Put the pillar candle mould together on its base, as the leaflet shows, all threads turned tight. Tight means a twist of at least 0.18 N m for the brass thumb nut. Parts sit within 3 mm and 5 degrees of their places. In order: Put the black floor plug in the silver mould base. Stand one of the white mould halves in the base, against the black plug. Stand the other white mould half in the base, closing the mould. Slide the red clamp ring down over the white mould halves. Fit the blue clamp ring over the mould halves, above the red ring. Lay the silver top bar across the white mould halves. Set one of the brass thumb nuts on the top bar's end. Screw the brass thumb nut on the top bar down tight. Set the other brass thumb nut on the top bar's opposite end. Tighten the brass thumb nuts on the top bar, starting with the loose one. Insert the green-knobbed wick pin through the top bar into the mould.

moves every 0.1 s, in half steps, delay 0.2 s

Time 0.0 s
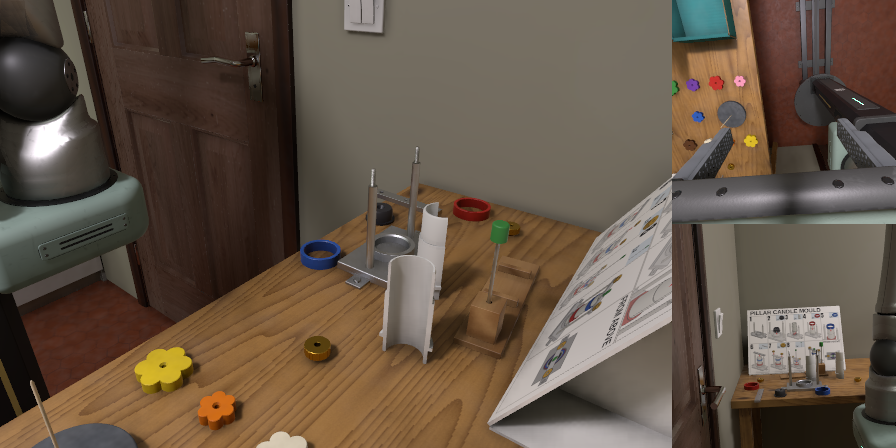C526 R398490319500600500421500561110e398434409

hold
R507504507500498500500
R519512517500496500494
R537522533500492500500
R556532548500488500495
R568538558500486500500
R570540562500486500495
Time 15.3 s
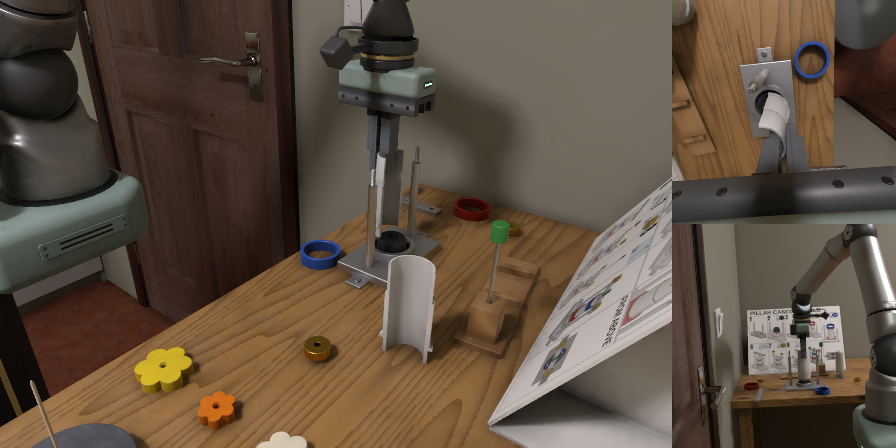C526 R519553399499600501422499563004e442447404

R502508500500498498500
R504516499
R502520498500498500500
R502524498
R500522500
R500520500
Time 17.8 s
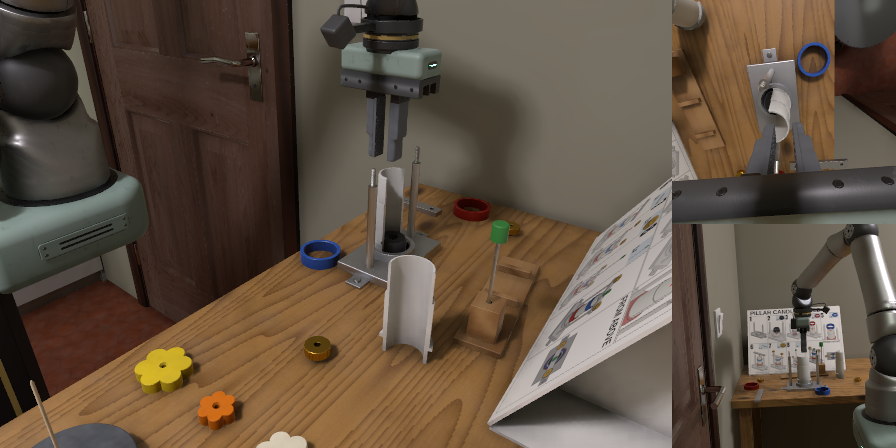C526 R520545397500600501425500566017e440445405

R508500422498564500500
R508502420498564500500
R508506420500564500500
R506512420500564500500
R506520422498562500503e522524470
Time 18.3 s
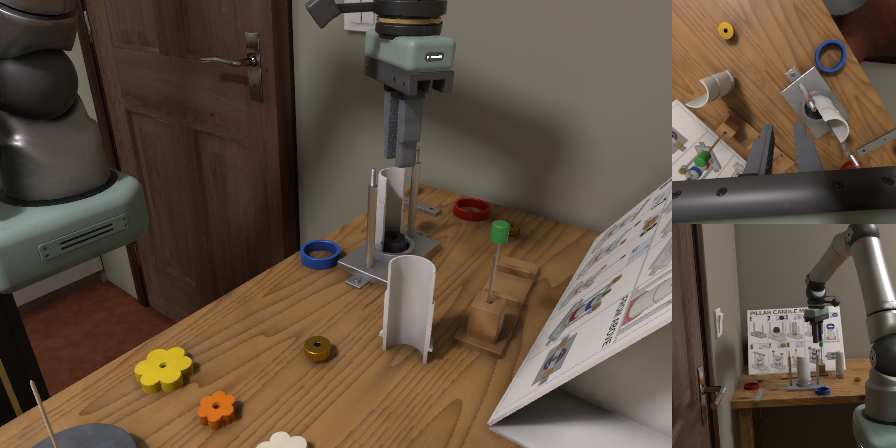C526 R522542376500600500474500597020e443448401

R509530424498562500500
R508534432500556498500
R505528451500540498500
R501518469500524500500
R502508486500512500500
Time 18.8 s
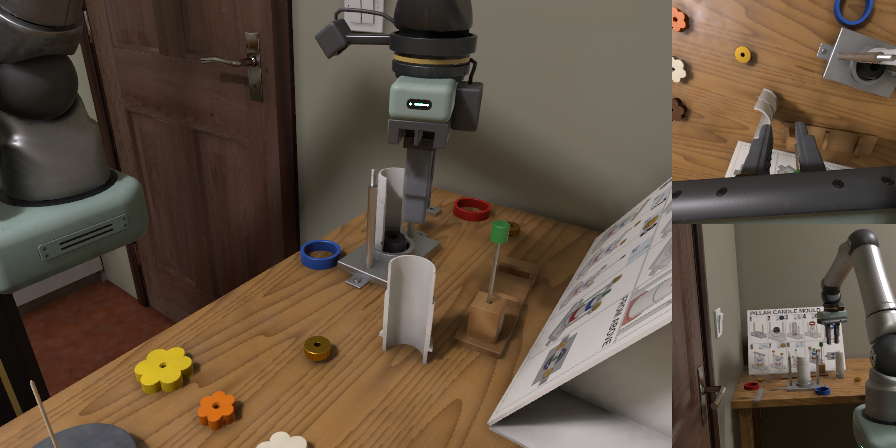C526 R524549354500600500536500593023e450456393

hold
hold
hold
R500514502500498500500
R499530504
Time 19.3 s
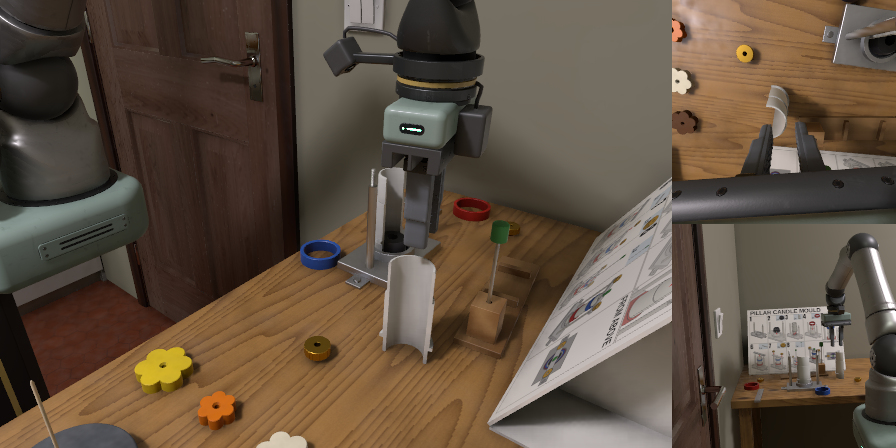C526 R524551351500600500544500590023e451457392

R498542502
R500542500
R500540500
R500532500
R500518500
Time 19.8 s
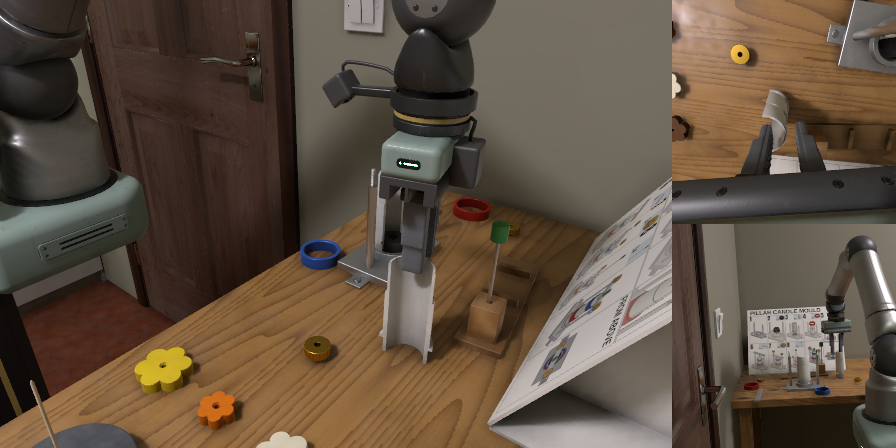C526 R524560351500600500543500590023e454460390

hold
hold
R500500500498500500477
R500500500
hold
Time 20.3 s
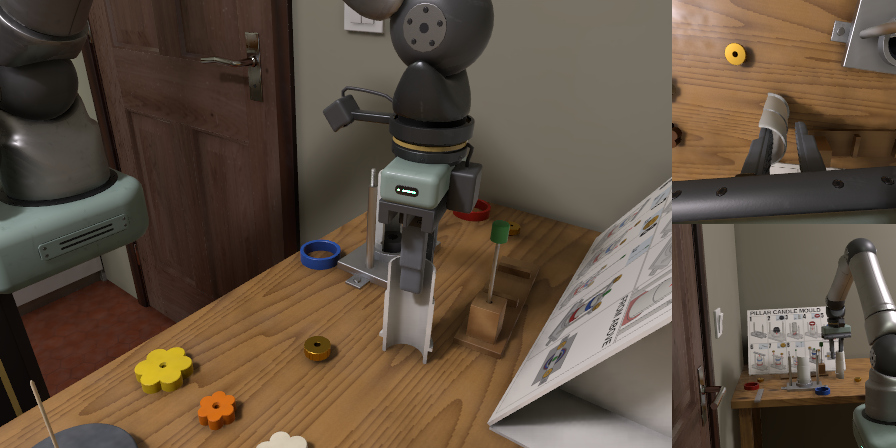C526 R524563351500600500543500590022e455461390

hold
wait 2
R500480500
R501462504500504500500
R503460520500526500500
R510470537500550500500
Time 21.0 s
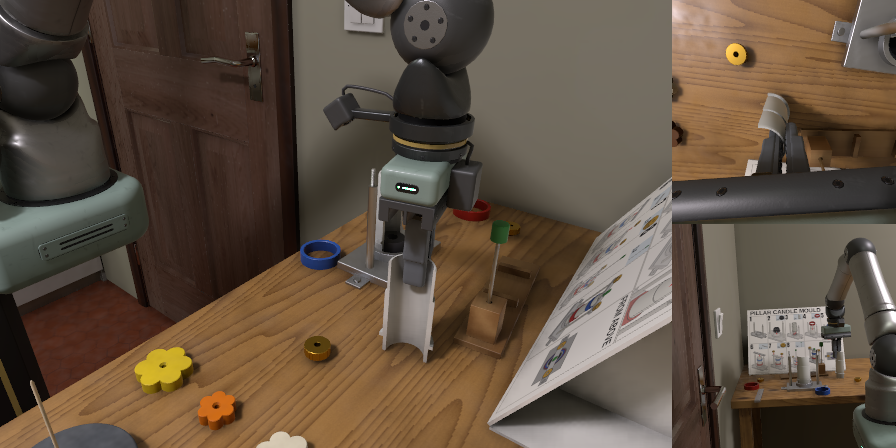C526 R524562351500600500543500590004e454460391

R511482547500562500500
R511490547500566500500
R511492547502566500500
R510494549502566500500
R510494549500568500500e503492532
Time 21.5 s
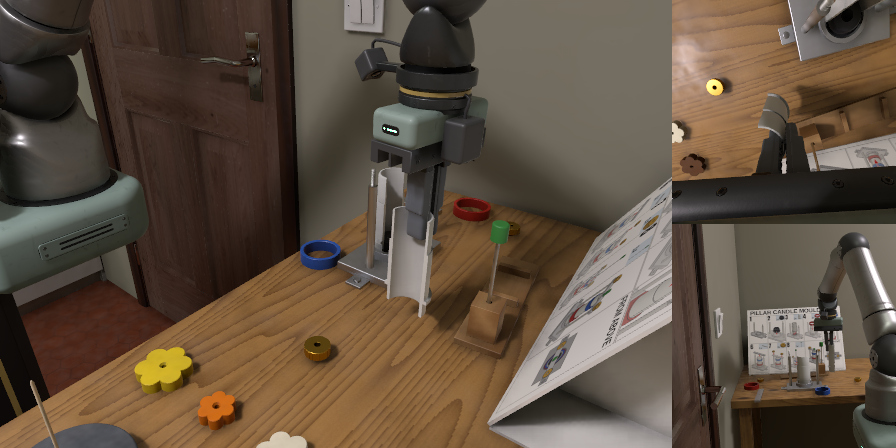C526 R526554361500600500578500562004e454456400

R512492549500568502500
R511494547500566502500
R512494549500566500500
R510492549500568500500
R509494547500566500500
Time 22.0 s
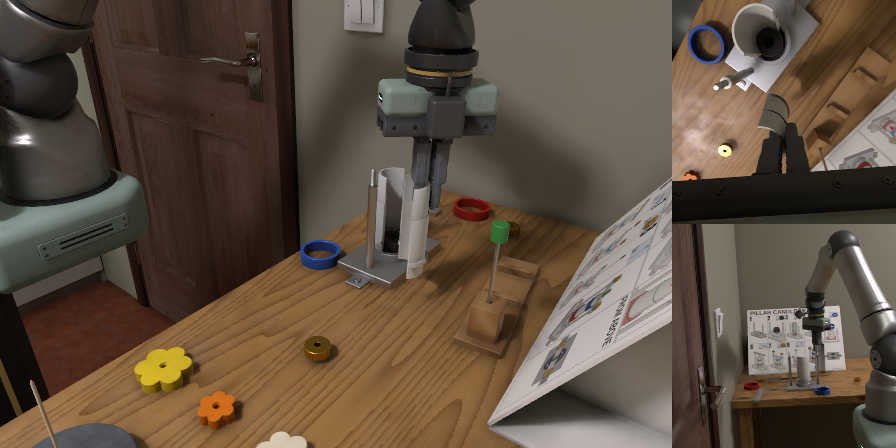C526 R529553374499600500600501502004e456455409

R508496549498564500500
R502498550498560500500
R488506542500538500500
R478512530502516500500
R484508515
